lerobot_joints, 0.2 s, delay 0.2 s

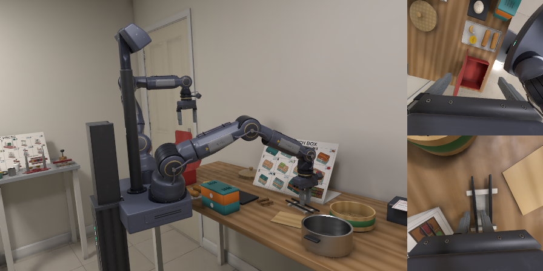R joints 10 67 -15 45 -6 63 81, 642 -355 30, 0 0 -100, -100 6 0, 24. L joints -20 -2 -6 97 -20 90 -54, 356 238 382, 0 0 -100, -93 -36 0, 110. Torso joints 590. Base. Camera -331 -1223 559, 47 87 -16, 88 -48 -5
{"right_j1.pos": 9.6, "right_j2.pos": 67.4, "right_j3.pos": -15.2, "right_j4.pos": 45.0, "right_j5.pos": -5.9, "right_j6.pos": 63.1, "right_j7.pos": 80.6, "right_grip.pos": 22, "left_j1.pos": -19.8, "left_j2.pos": -1.5, "left_j3.pos": -5.5, "left_j4.pos": 96.9, "left_j5.pos": -19.6, "left_j6.pos": 89.7, "left_j7.pos": -53.6, "left_grip.pos": 100, "t1.pos": 590.3, "forward.pos": 0.0, "left.pos": 0.0, "turn_left.pos": 0.0}

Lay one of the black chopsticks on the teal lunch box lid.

{"right_j1.pos": 9.8, "right_j2.pos": 67.7, "right_j3.pos": -15.2, "right_j4.pos": 44.8, "right_j5.pos": -5.9, "right_j6.pos": 62.9, "right_j7.pos": 80.6, "right_grip.pos": 7, "left_j1.pos": -19.8, "left_j2.pos": -1.5, "left_j3.pos": -5.5, "left_j4.pos": 96.9, "left_j5.pos": -19.6, "left_j6.pos": 89.7, "left_j7.pos": -53.6, "left_grip.pos": 100, "t1.pos": 590.3, "forward.pos": 0.0, "left.pos": 0.0, "turn_left.pos": 0.0}
